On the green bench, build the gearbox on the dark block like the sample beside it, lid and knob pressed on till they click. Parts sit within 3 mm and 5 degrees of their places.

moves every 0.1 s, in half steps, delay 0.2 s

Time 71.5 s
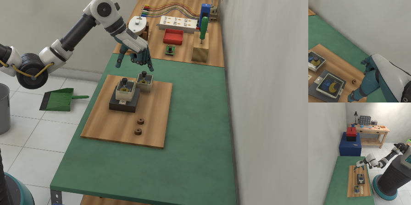C533 R496650541503600499599496488070t515488623i515602625m507544574r490540566l478539559e411654529

hold
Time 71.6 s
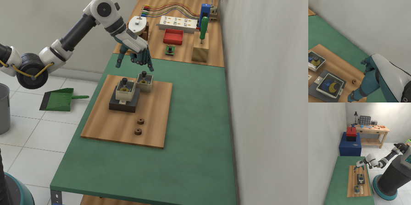C533 R496650541504600499599496488070t515488623i515602625m507544574r490540566l478539559e411654529

hold
hold
hold
hold
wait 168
done
